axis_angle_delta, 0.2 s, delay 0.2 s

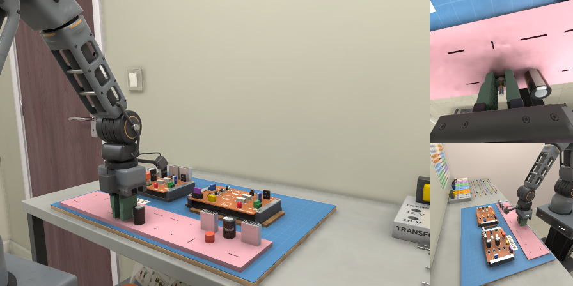R 400 -2 36, 0 0 -100, -18 -98 0, 16. Base. Camera -141 -496 306, 88 44 -17, 44 -90 -1

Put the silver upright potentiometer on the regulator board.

position: 0.0 0.0 1.2; rotation: 0.69 0.62 0.37 0.1; gripper: 0.0
base: 0.0 0.0 0.0
